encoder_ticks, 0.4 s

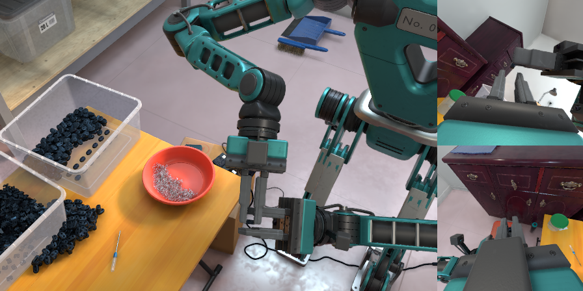R joints 45 56 -51 130 -146 60 -136, 493 -153 359, 77 34 -55, 41 -91 1, 12. L joints 40 8 -82 78 -108 -41 3, 478 -161 314, 60 -68 42, -77 -34 55, 24. Torso joints 35. Camera 833 -17 954, -56 -32 -76, -51 86 1
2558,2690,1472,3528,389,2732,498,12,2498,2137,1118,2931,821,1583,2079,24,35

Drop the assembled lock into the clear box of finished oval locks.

2541,2815,1534,3499,475,2665,518,0,2498,2137,1118,2931,821,1583,2079,24,35
